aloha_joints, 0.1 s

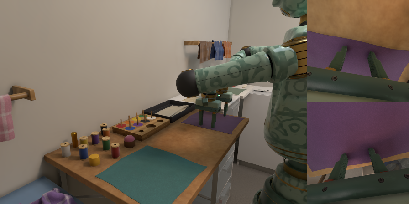R joints 98 33 -113 116 -124 83 -28, 397 -127 873, 0 -1 -100, 100 -1 0, 49. L joints 82 27 -95 113 -139 101 145, 389 72 873, 0 -1 -100, 100 -2 0, 49. Torso joints 321. Base. Camera 48 960 1238, 58 -77 -26, -80 -60 -1
[1.425, 0.471, -1.654, 1.965, -2.430, 1.769, 2.523, 0.45, 1.705, 0.575, -1.977, 2.021, -2.170, 1.440, -0.497, 0.44, 0.321, 0.000, 0.000, 0.000]

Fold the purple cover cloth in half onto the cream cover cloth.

[1.417, 0.472, -1.656, 1.959, -2.434, 1.761, 2.523, 0.44, 1.699, 0.573, -1.979, 2.015, -2.170, 1.436, -0.499, 0.44, 0.320, 0.000, 0.000, 0.000]
